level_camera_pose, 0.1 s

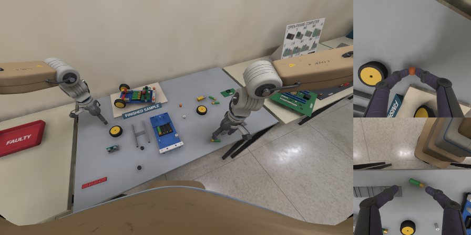R 215 500 254, 0 100 0, -94 0 -34, 58, tips 0 -38 146, 0 37 146. L -397 544 364, 0 100 0, -76 -1 66, 10, tips 0 14 145, 0 -13 146. Base. Head 0 54. Camera 1373, 0 82 58, 100 0 0
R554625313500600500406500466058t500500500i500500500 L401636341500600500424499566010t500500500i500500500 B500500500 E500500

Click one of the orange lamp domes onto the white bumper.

R551628314500600500400500493059 L408631337500600500427500569000t500485494i500522490 E501500
